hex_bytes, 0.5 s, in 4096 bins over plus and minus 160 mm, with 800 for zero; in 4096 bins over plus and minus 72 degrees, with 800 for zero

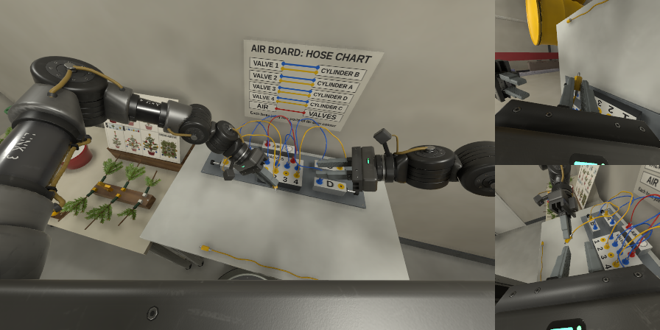R 206 389 283, -84 45 30, 34 1 94, 28. L 78 469 289, 73 58 -35, -47 81 36, 14. Base. Head 0 53. Camera 650, 0 80 61, 100 0 0

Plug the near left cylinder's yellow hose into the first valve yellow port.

804802803800800800BFF5948E55785B8527B3DFFF800800800800800
